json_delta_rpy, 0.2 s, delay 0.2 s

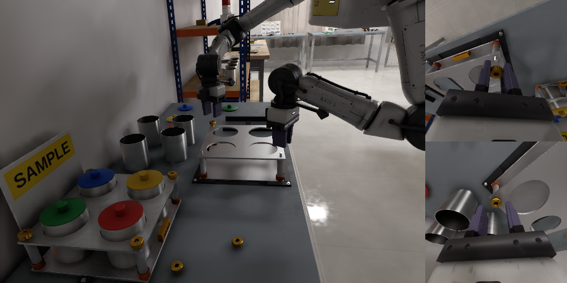R 443 -62 140, 0 0 -100, -78 63 0, 36. L 244 206 137, 0 0 -100, 62 79 0, 23. Base. Camera 421 908 471, 3 -91 -42, -100 0 -5

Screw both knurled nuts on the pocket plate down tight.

{"right": {"position": {"x": 0.4, "y": 0.1, "z": -15.7}}, "left": {"position": {"x": 0.7, "y": -0.7, "z": -9.6}, "grip": 0.15}}
